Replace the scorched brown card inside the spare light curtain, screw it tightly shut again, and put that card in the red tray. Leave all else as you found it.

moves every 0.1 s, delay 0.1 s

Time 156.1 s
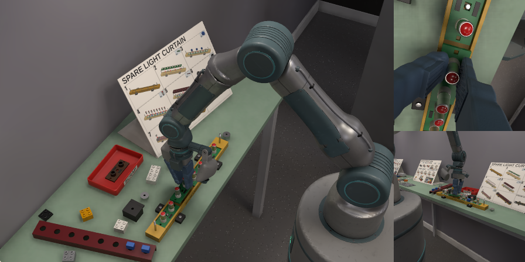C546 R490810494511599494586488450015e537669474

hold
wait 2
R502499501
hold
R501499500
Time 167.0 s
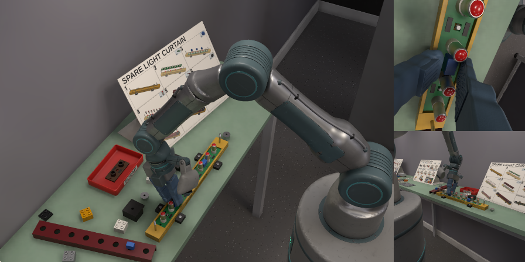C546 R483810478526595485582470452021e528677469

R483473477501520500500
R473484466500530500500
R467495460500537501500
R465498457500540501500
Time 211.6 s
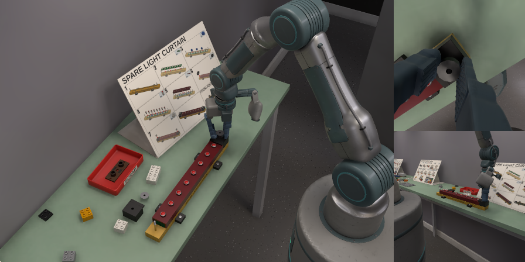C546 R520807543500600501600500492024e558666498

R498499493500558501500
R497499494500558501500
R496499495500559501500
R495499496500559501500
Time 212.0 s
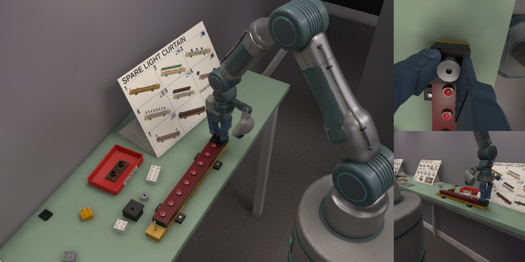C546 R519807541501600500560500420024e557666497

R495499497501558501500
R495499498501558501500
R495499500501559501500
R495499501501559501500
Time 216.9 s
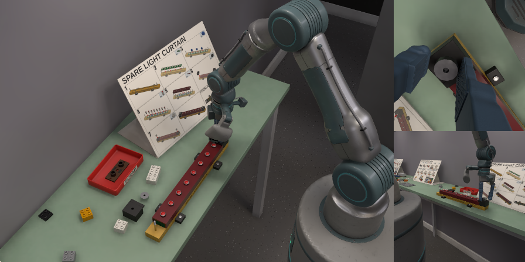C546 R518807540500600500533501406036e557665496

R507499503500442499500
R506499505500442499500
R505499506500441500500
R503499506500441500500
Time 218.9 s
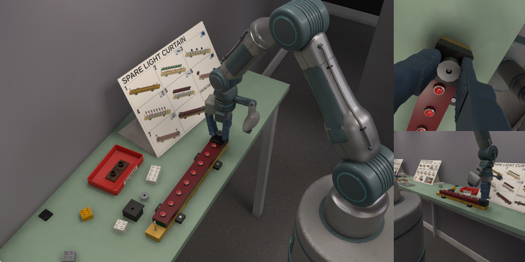C546 R520807542501600501587500451024e557666498

R496499495500559501500
R495499496500559501500
R495498497500558501500
R494498498501558501500
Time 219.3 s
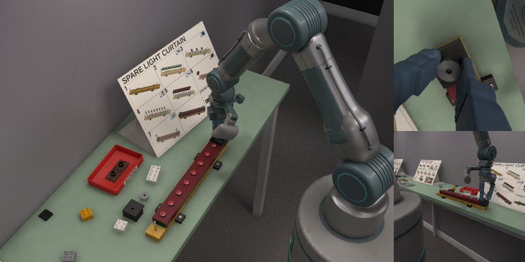C546 R518807540501600500522500402024e556666497

R494498500501559501500
R495498501501559501500
R496498502502558501500
R496499503502558500500
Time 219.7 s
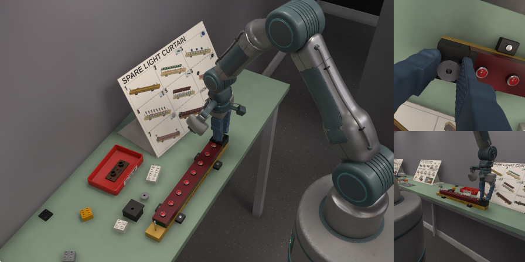C546 R515807541500600499433500426024e555667497

R497498504502558500500
R499498505502558500500
R500498505502558500500
R501498505501559500500
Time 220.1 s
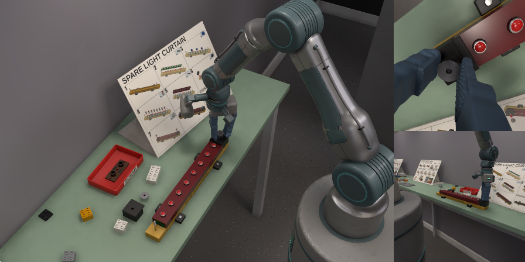C546 R514807543500600499400500490024e555668498

R503498505501559500500
R504498504501558499500
R505498504501558499500
R506498503501558499500
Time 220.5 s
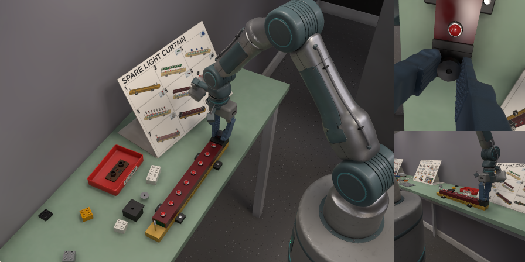C546 R515807545499600500427500568024e555668499

R506498501501558499500
R507498500501558499500
R507498499501559499500
R507498498500555499500
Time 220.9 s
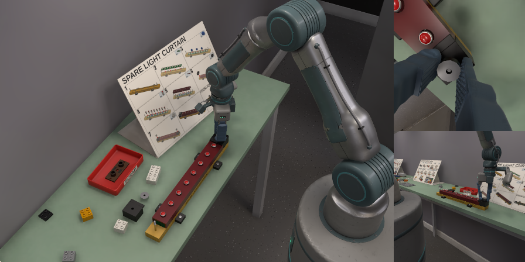C546 R517807546500600500502500600024e556668500

R504498497500535500500
R502498498
R501498498500502499500
hold
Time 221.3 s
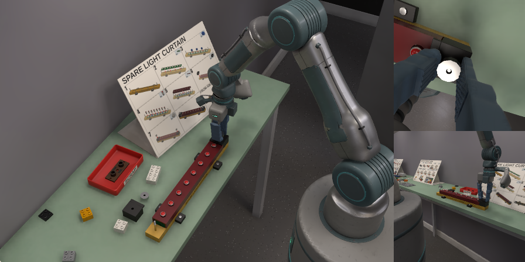C546 R518807546500600500543500590024e557668500

hold
R501498498500500500512
hold
hold
hold
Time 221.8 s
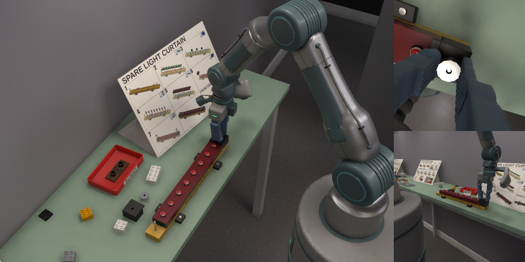C546 R518807546500600500543500590036e557668500

hold
R500499498
R500499499
R501499500
R501498502500496500500
R498498502500476500500
R495498502500455500500
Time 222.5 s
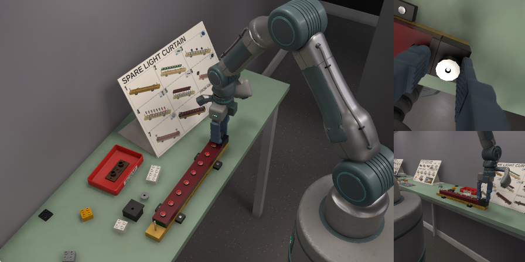C546 R518807547500600500541500591036e557668500

R493499500500444500500
R493498498500442500500
R493498495500441500500
R494498494500441500500
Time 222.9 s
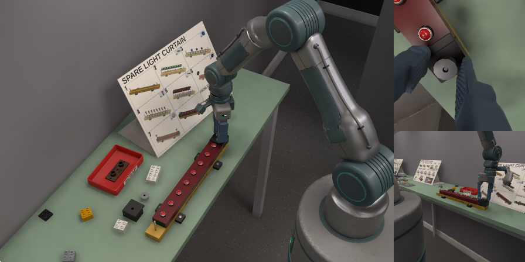C546 R515807547501600500461500592036e555669500

R495499493500441500500
R496499493500442500500
R498499492499442500500
R499499491499442500500
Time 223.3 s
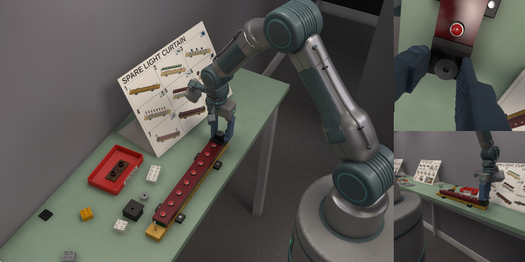C546 R513807545501600501409500541036e554669499

R501499491499442500500
R502498491500442500500
R504498492500441500500
R506499492499441500500
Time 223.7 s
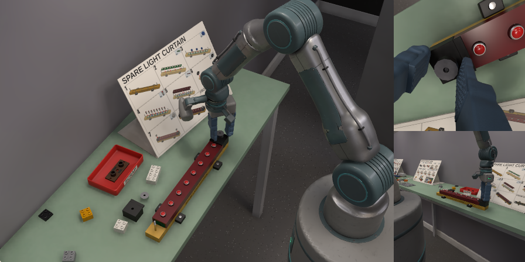C546 R513807542501600501409501459036e554668497

R507499494499442500500
R507499496499442500500
R508499497500442500500
R508499498500442500500
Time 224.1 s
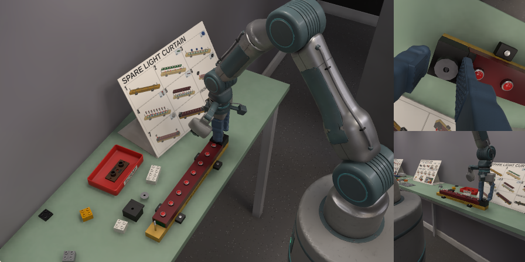C546 R516807540500600500470500404036e556666496

R508498500500441500500
R508498501500441499500
R507499503500442499500
R506499504500442499500
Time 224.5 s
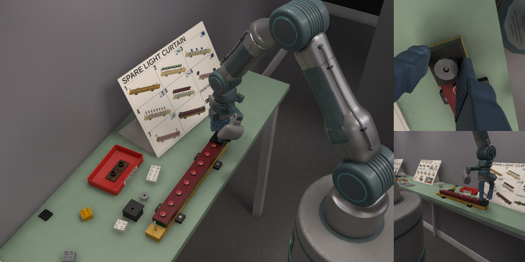C546 R519807540500600500552501415036e557665497

R505499506500442499500
R504498506500442500500
R502498506500441500500
R500499506500445500500
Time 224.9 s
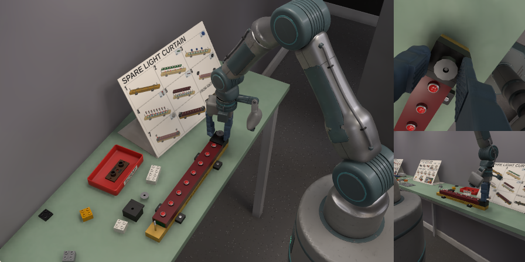C546 R521807543500600500598500482036e558666498

R497499504500465499500
R497499500500487500464
R498498498501498500500
R500498498
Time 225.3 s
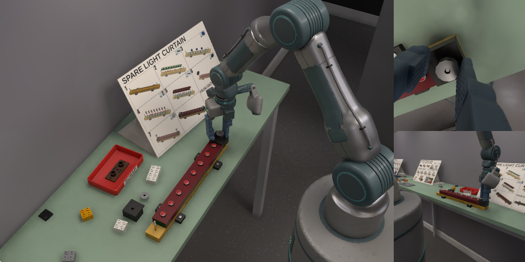C546 R520807545500600500594500534036e558667499

hold
R501498498500504500500
R501498496500524501500
R501498494500545501500
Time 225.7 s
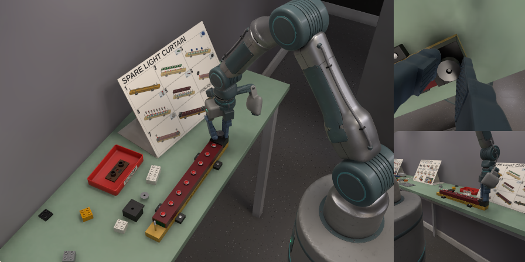C546 R520807544501600500595499532024e558667499

R500498493500556501500
R499498493500558501500
R498498493500559501500
R496498494500559501500
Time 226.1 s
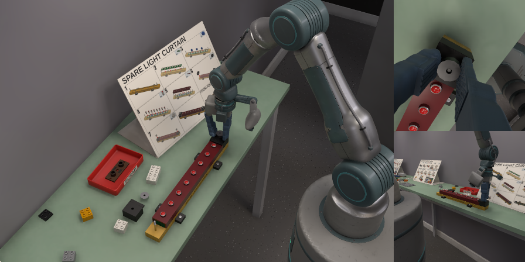C546 R520807542501600500592499461024e557666498

R496498495501558501500
R495498496501558501500
R494498497501558501500
R494498499501558501500
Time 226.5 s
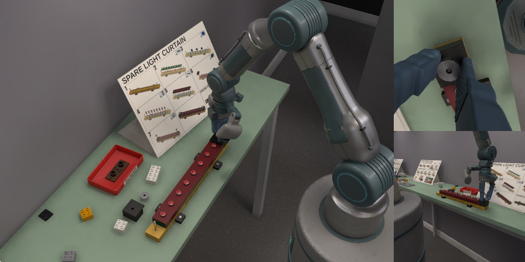C546 R518807541501600500532500405024e556666497

R494498500501558501500
R495498501502559501500
R495498503502559501500
R496498503502558500500
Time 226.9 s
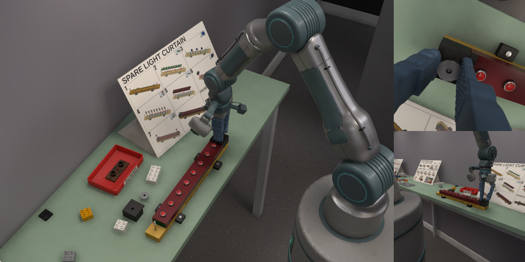C546 R515807541501600499450500413024e555667497

R497498504502558500500
R498498505502558500500
R500498505502558500500
R501498505501558500500
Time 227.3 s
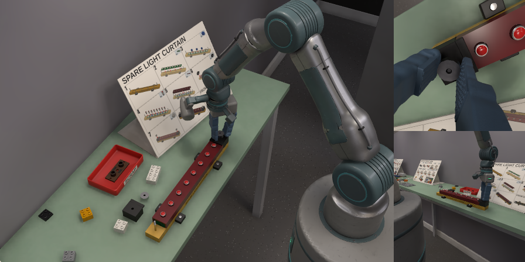C546 R514807543500600499402500480024e555668498

R502498505501559500500
R504498505501559499500
R505498504501558499500
R506498503501558499500
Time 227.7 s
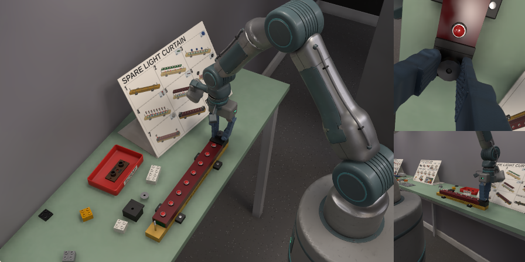C546 R514807545499600500420500560024e555668499

R506498502501558499500
R507498500501558499500
R507498499501558499500
R506498498500555500500
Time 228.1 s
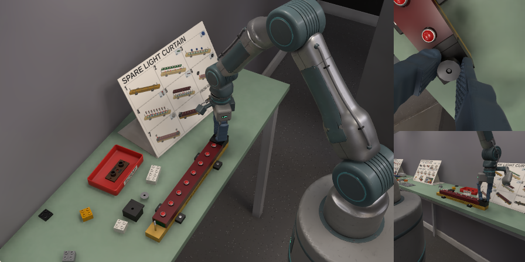C546 R517807546500600500491500600024e556668500

R504498498500535500500
R502498498500514500500
hold
hold
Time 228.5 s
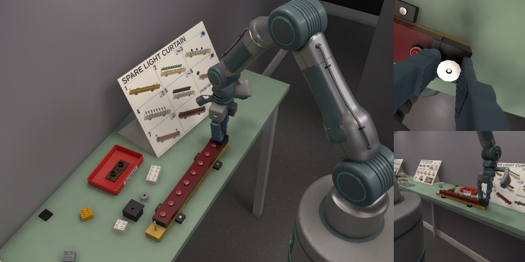C546 R518807546500600500543500590024e557668500

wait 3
R501498498
hold
hold
R501498498500500499512
hold
hold
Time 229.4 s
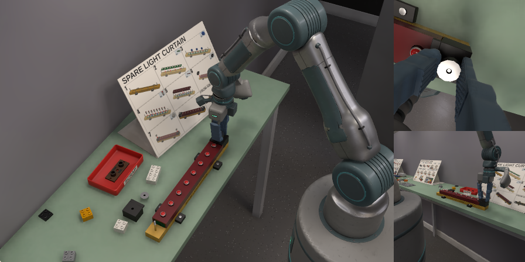C546 R518807546500600500543500590034e557668500

hold
R501498499
R501498501
R500497502500487501500
R497498502500465500500
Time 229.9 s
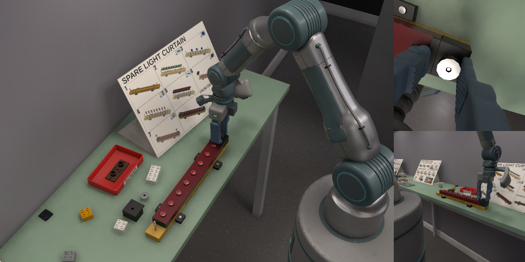C546 R518807547500600500542500591036e557668500

R494498501500448500500
R492499499500442500500
R493499497500441500500
R493499495500441500500
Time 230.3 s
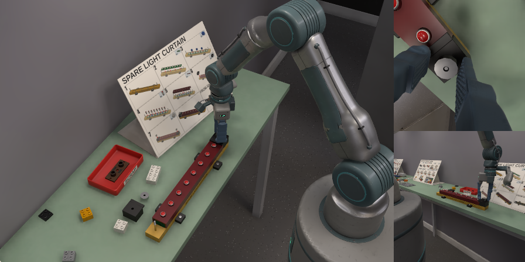C546 R516807547500600500481500598036e556668500

R494498494500442500500
R495498493500442500500
R497499492500442500500
R499499491499441500500
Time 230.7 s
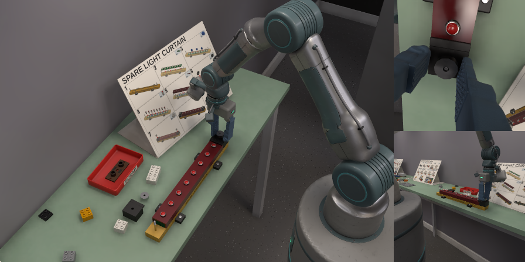C546 R513807545501600501414500550036e555669499

R501499490499441500500
R502498491499442500500
R503498492500442500500
R504499493500442500500
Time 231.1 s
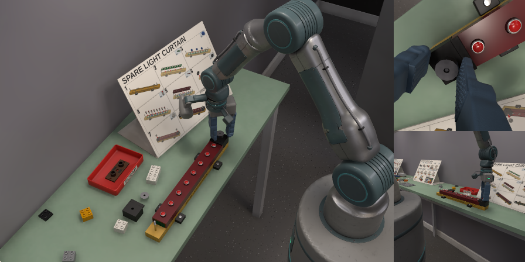C546 R513807542500600500409501459036e555667497

R506499493499442500500
R507499494499442500500
R508499496499441500500
R509499497500441500500
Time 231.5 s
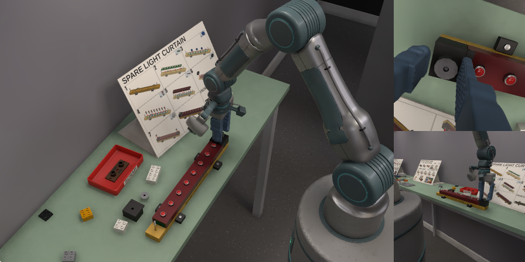C546 R515807540500600500460500408036e556666496

R508498500500442500500
R508498501500442499500
R507499502500442499500
R507499503500442499500
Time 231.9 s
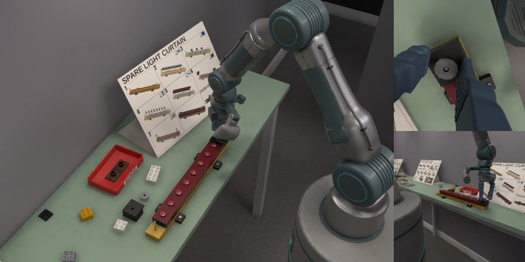C546 R519807540500600500542500409036e557665496

R506499505500441500500
R504499506500441500500
R502499506500442500500
R500498506500442499500
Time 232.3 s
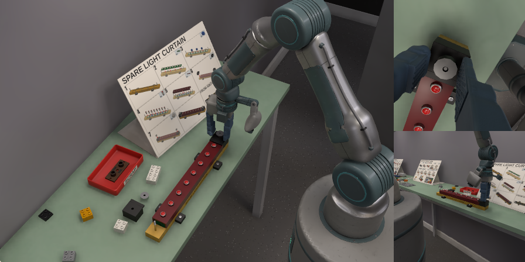C546 R521807543500600500598500482036e558666498

R499498505500454499500
R498498502500477500500
R498499499501494500464
hold
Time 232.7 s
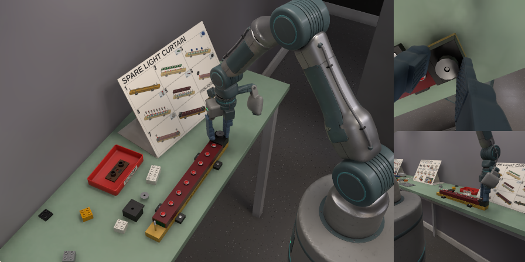C546 R520807545500600500594500534036e558667499

hold
hold
hold
hold
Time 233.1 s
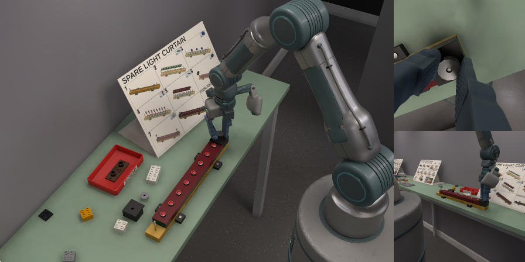C546 R520807544501600501594499534024e558667499

R501499497500513501500
R501499495500535501500
R501499493500552501500
R500499493500557501500
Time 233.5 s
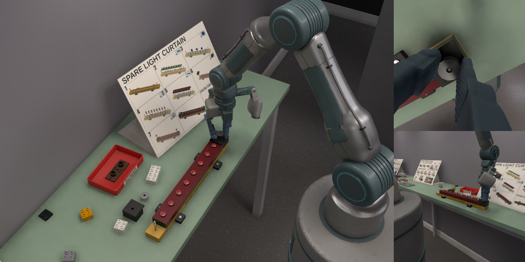C546 R520807544501600501599499512024e558666498

R499499493500558501500
R497499493500559501500
R496499494501559501500
R496499495501558501500
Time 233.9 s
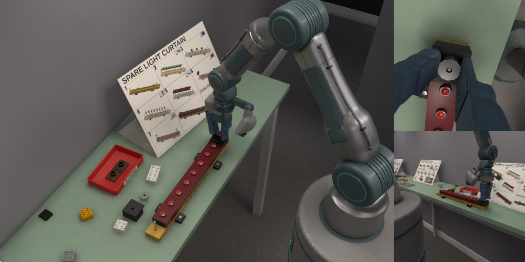C546 R519807541501600500575499434024e557666497

R495499497501558501500
R495499498501559502500
R495499499501559501500
R495499500502558501500
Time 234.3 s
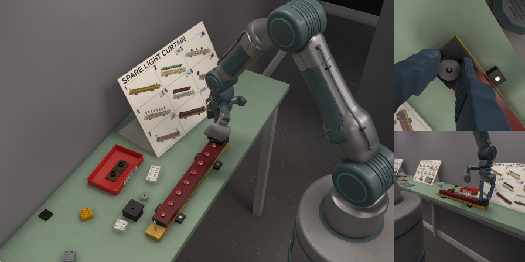C546 R517807540501600499500499400024e556666497

R496499501502558501500
R496499503502559500500
R497499504501559500500
R498499504501558500500
